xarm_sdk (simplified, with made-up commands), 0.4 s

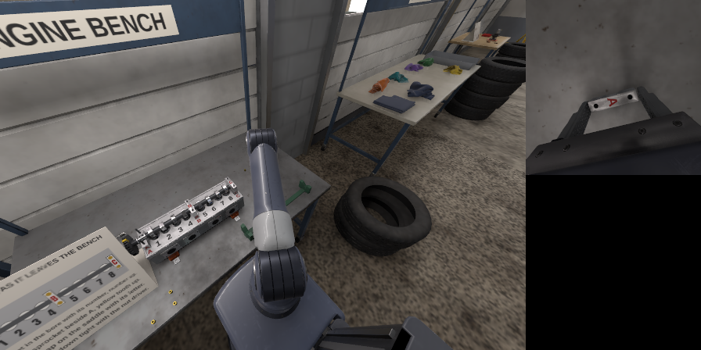R 604 -401 23, 7 -25 -97, -97 -26 0, 82. Base. Head -40 48. Camera 2 101 778, 51 -43 -74, -65 -76 0
arm.set_servo_cartesian([604.2, -400.8, 23.0, -179.9, -14.9, -74.9])
arm.set_gripper_position(633)
base.move(0.0, 0.0, 0.0)
head.move(-40.3, 48.0)

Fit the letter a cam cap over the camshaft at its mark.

arm.set_servo_cartesian([603.9, -401.1, 27.4, -180.0, -14.8, -74.9])
arm.set_gripper_position(506)
head.move(-40.2, 48.0)
